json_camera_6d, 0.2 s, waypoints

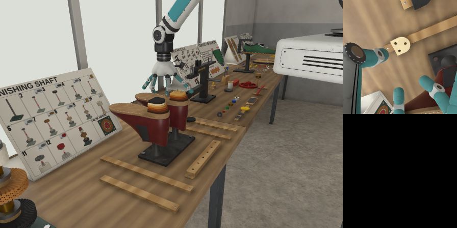R -30 -86 1069, 1 93 37, -30 36 -88, 60, tips 0 -39 147, 112 -36 129, 23 32 147, -22 27 146, -112 -37 129. Camera 464, -1 -93 -37
{"arm": {"position": [-0.030, -0.086, 1.069], "rotation": [0.954, 0.105, -0.281, -0.300, 0.357, -0.885], "gripper": 0.060, "thumb": [0.000, -0.039, 0.147], "index": [0.112, -0.036, 0.129], "middle": [0.023, 0.032, 0.147], "ring": [-0.022, 0.027, 0.146], "little": [-0.112, -0.037, 0.129]}}

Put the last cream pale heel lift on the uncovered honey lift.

{"arm": {"position": [-0.028, -0.035, 1.089], "rotation": [0.954, 0.111, -0.280, -0.301, 0.359, -0.883], "gripper": 0.063, "thumb": [0.000, -0.039, 0.147], "index": [0.113, -0.036, 0.129], "middle": [0.023, 0.032, 0.147], "ring": [-0.023, 0.033, 0.147], "little": [-0.112, -0.037, 0.129]}}
